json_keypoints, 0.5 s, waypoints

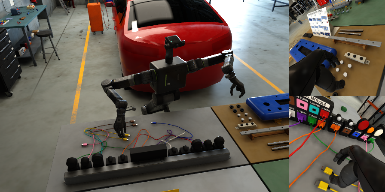R 304 -537 60, 10 10 -99, 77 -64 1, 37, tips 15 20 124, 24 73 125, 7 72 126, -10 40 66, -22 39 60. L 436 365 221, 8 -10 -99, -77 -63 0, 44, tips 15 -17 125, 23 -76 126, 7 -76 125, -10 -40 66, -21 -39 59. Base. Camera 1498 -851 1191, -77 32 -55, 40 92 -3
{"right": {"points": [292.4, -548.8, 179.3, 281.8, -518.9, 60.1, 326.0, -555.3, 60.8], "thumb": [14.9, 20.4, 124.3], "index": [23.9, 72.9, 125.2], "middle": [6.6, 72.5, 125.7], "ring": [-9.8, 40.3, 65.9], "little": [-21.7, 38.7, 59.8]}, "left": {"points": [425.9, 376.9, 339.8, 411.3, 344.2, 220.8, 461.0, 384.9, 220.8], "thumb": [15.0, -17.0, 124.7], "index": [23.4, -76.2, 125.7], "middle": [6.5, -76.3, 125.4], "ring": [-9.7, -40.1, 66.1], "little": [-21.1, -39.0, 59.4]}, "base": [0.0, 0.0, 0.000]}

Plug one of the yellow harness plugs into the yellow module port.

{"right": {"points": [296.2, -544.8, 136.1, 291.3, -519.5, 16.9, 324.6, -546.7, 17.5], "thumb": [15.0, 27.6, 124.3], "index": [23.9, 65.6, 125.2], "middle": [6.6, 62.3, 125.2], "ring": [-9.8, 40.5, 65.7], "little": [-21.4, 39.1, 59.4]}, "left": {"points": [426.0, 376.8, 339.8, 411.3, 344.1, 220.8, 461.1, 384.9, 220.8], "thumb": [15.1, -16.3, 124.5], "index": [23.3, -76.0, 125.7], "middle": [6.5, -76.5, 125.5], "ring": [-9.7, -40.1, 65.7], "little": [-20.9, -39.0, 59.4]}, "base": [0.1, 0.0, 0.000]}
